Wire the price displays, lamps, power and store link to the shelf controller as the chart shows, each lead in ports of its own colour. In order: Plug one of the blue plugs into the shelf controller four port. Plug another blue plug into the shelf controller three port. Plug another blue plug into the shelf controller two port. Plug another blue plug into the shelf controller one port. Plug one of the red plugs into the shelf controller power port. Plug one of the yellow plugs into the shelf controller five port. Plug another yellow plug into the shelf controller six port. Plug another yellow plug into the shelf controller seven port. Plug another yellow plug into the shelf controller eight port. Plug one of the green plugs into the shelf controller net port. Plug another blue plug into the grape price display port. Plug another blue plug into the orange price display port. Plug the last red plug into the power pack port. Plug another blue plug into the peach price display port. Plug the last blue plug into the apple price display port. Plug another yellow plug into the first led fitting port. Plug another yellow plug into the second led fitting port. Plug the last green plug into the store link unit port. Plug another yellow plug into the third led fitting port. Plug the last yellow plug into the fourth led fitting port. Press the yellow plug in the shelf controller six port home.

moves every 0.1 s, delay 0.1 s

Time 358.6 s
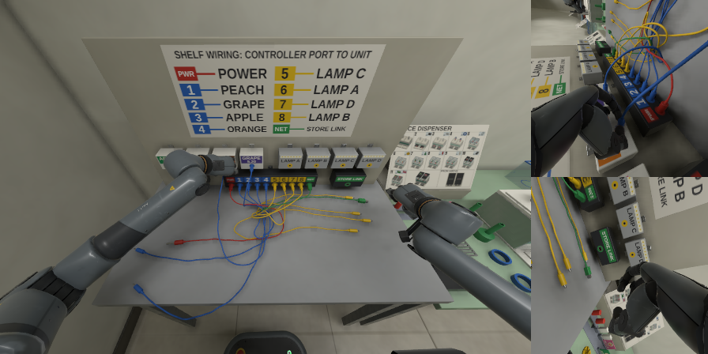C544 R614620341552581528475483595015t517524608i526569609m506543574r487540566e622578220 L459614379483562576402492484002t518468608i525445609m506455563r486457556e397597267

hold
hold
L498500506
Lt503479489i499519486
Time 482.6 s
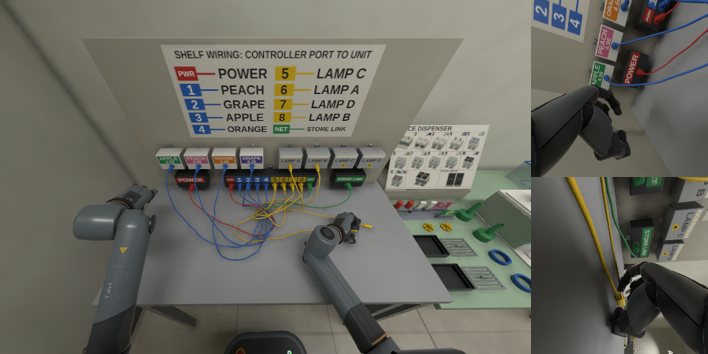C544 R582654335577564495525476594015t516524607i526569609m506544575r487540566e571624231 L394621335447581525480517403016t517476608i526432609m506456575r487460566e427623224

Rt502504501i499495500
hold
Ri500495500
Rt502503500i500495500
Ri500495500
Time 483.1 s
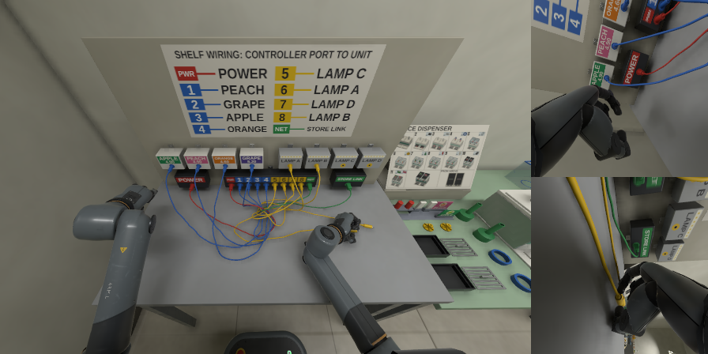C544 R582654335577564495525476594010t515527607i526564609m506544575r487540566e571624231 L394621335447581525480517403016t517476608i526432609m506456575r487460566e427623224

Rt502502500i500495500
Rt502503500i500495500
Rt501503500i499495500
Rt501503500i500495500
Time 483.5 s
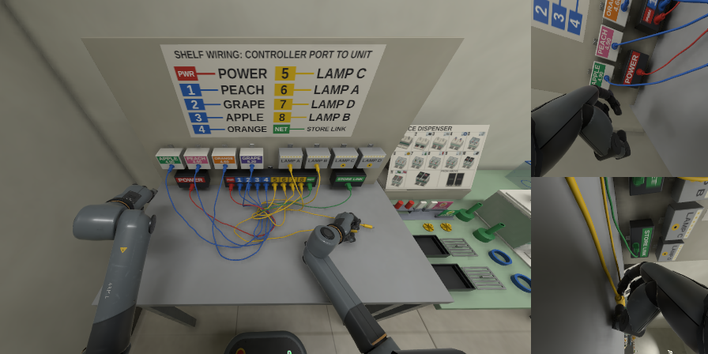C544 R582654335577564496525476594004t516530607i525559609m506544575r487540566e571624231 L394621335447581525480517403016t517476608i526432609m506456575r487460566e427623223

Rt501504500i500495500
Rt501503499i500496498
Rt502510495i499490493m500500497r500500498
Rt503517490i499483488r500500497
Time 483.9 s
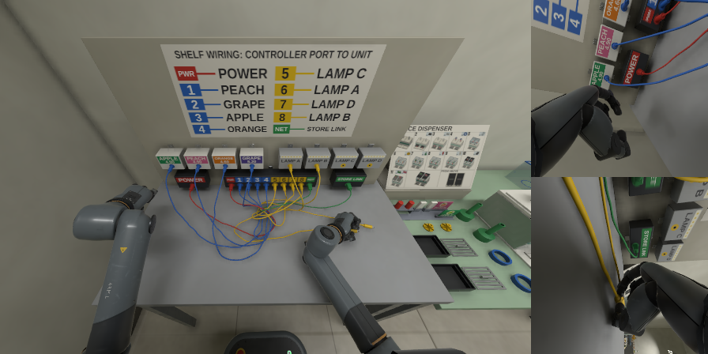C544 R582653335577564496525476594001t517532608i525557609m506544575r487540566e571624231 L394621335447581525480517403016t517476608i526432609m506456575r487460566e427623223

Rt503518490i498482487m500500497r500500497
R500501499t504519490i499480487m500500497r500500497
R500498498m500500497r500500497
R501494499m500500497r500500497
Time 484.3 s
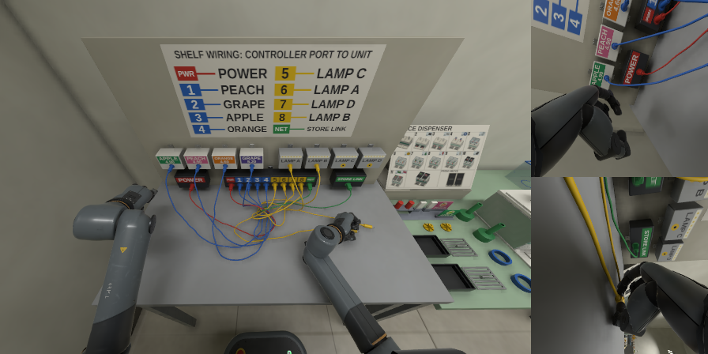C544 R582654335577564496525476594000t516534607i525557609m506544571r487540563e571624231 L394621335447581525480517403016t517476608i526432609m506456575r487460566e427623223

R501490500t505517491i499482487m500500497r500500497
R500491500t505513494i499485490m500500497
Rt504509496i499489493m500500497r500501497
Rt504508496i499490493m500500497
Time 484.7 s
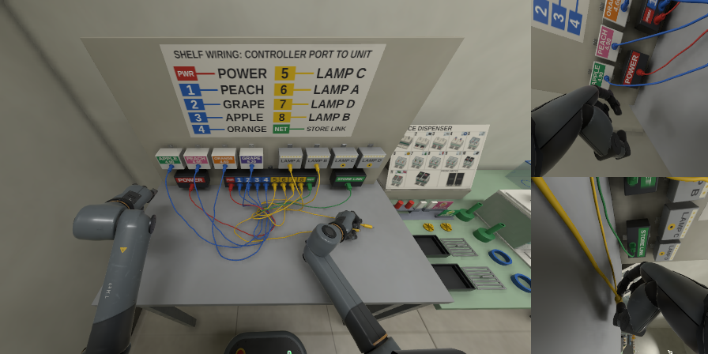C544 R582650335577564495525476594000t515534607i525556610m506544567r487540559e571624231 L394621335447581525480517403016t517476608i526432609m506456575r487460566e426623223

hold
Rm500501498r500501499
hold
hold
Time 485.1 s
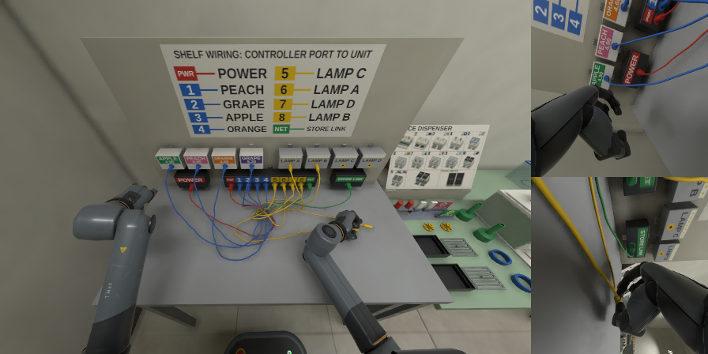C544 R582650335577564495525476594000t516533607i525556609m506544564r487541557e571624231 L394621335447581525480517403016t517476608i526432609m506456575r487460566e426623223

R500492500
R500484500
R500474500
R500466500499498500500
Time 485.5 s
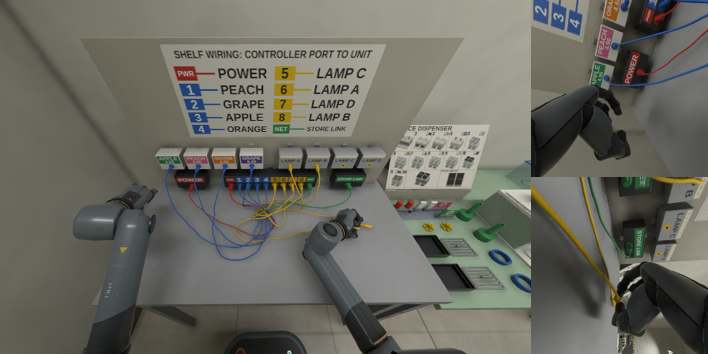C544 R582647335577564496525476594001t517533607i525556609m506545563r487542556e570624231 L394621335447581525480517403016t517476608i526432609m506456575r487460566e426623223

R499465502496495500500
R498470505493492500500t502511495i499488492r500501500
R498477508491487500500t503513494i499487491
R498483510488483500500t504515493i499485489
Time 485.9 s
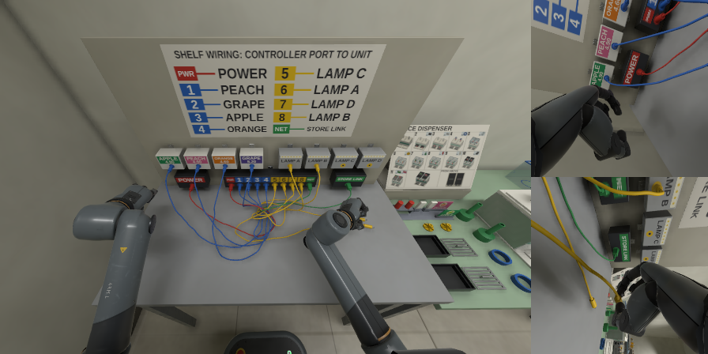C544 R582634336577564497520480596001t517533607i525556609m506545563r487542556e571624233 L394621335447581525480517403016t517476608i526432609m506456575r487460566e427623223

R497486512487481501500t504517492i499483488
R496487513486480501500t505519490i499482486
R496489513486479500500t505520490i499481485
R497489512488479500500
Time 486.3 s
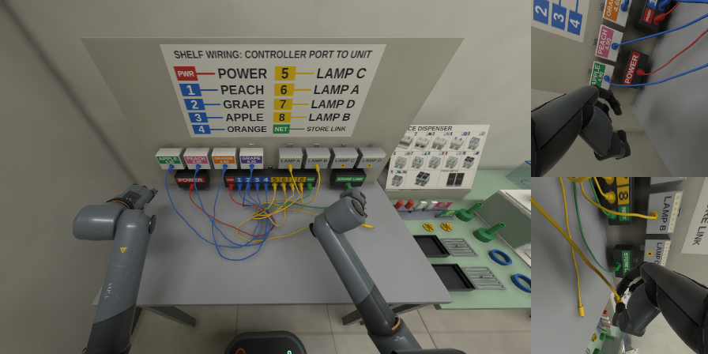C544 R580627341576565505494499600001t516533607i525556609m506545563r486543556e575623238 L394621335447581525480517403016t517476608i526432609m506456575r487460566e426623223

R497488512490478501500
R498488511492478501500
R498489511495478501500
R497490511496477501500
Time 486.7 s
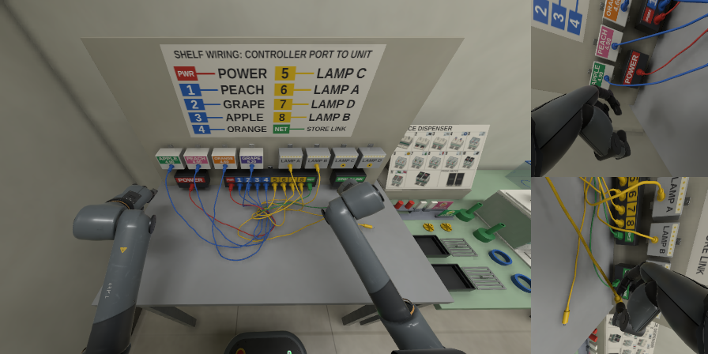C544 R579622347572567518462516591000t516533607i525556609m506545563r486543556e581621243 L394621335447581525480517403016t517476608i526432609m506456575r487460566e427623223

R497489511498477501500
R498489511501476501500
R499490510503476501500
R500490510504476502500
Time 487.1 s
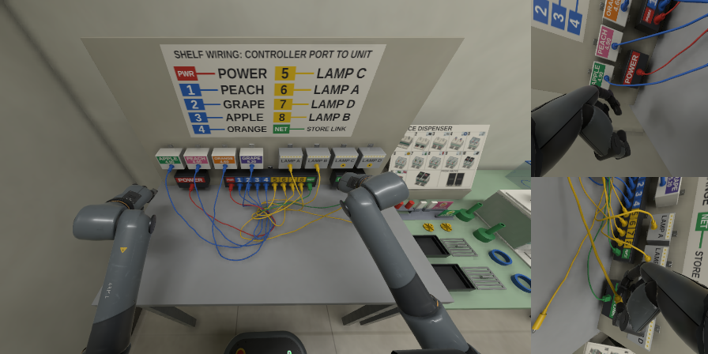C544 R577616353560568542430520568000t516534607i525556609m506545563r486543556e589617245 L394621335447581525480517403016t517476608i526432609m506456575r487460566e427623223

R500490510505475503500
R500491511506475503500
R500493513506478502500
R500495514505480502500e511491506
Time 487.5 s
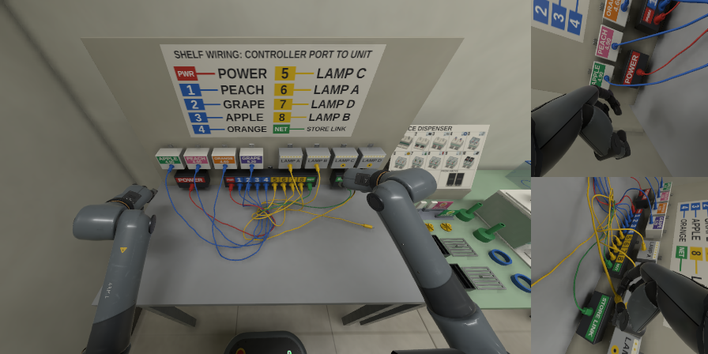C544 R576612358540567563411514543000t516534607i525556609m506545563r486543556e598612243 L394621335447581525480517403016t517476608i526432609m506456575r487460566e426623223

R500498517504484502500
R500503520503489502500
R500507523502494501500t505516492i499483487
R500510523500497501500t504511495i499487491m500501499r500501499
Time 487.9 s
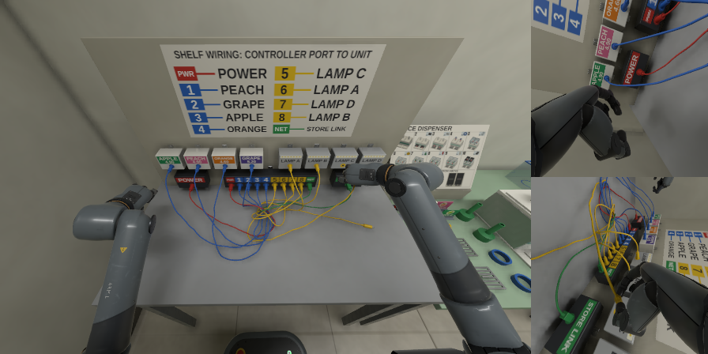C544 R575611367518562576402509516000t516534607i525556609m506545563r486543556e602609248 L394621335447581525480517403016t517476608i526432609m506456575r487460566e426623223

R500509518t503509496i499489492
R500506511500500500500t504512495i499487491
R500503505t503511495i499488491m500500501
Rt503508497i499490493r500499500
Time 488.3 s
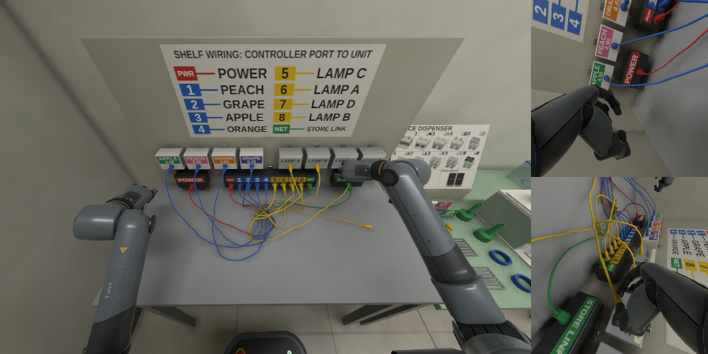C544 R575615375516562577401508513001t517533607i525556609m506546562r486544556e601608254 L394621335447581525480517403016t517476608i526432609m506456575r487460566e426623223

hold
hold
Rt502509496r500500501
hold
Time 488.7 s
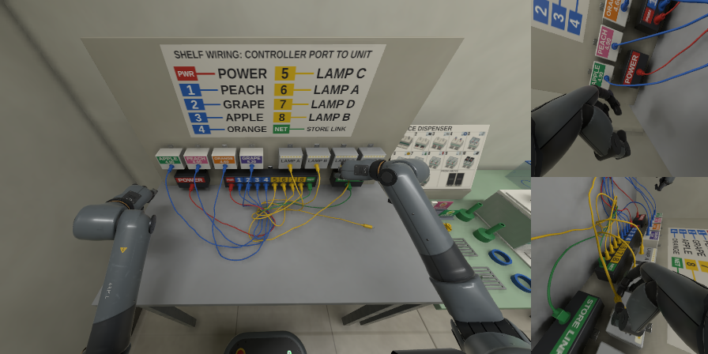C544 R575615375516562577401508514001t518533608i525556609m506546563r486543556e601608254 L394621335447581525480517403016t517476608i526432609m506456575r487460566e426623223

hold
hold
hold
R500498504497498500500
R500497508494497500500
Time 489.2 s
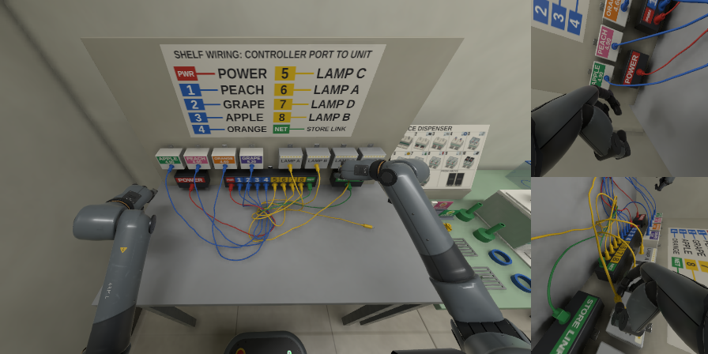C544 R575615375515563576401508513001t517533608i525556609m506546563r486543557e601608254 L394621335447581525480517403016t517476608i526432609m506456575r487460566e426623223

R500498508t501510496i499489493
R500499506t501509496i499490493
R500499505
R500499504
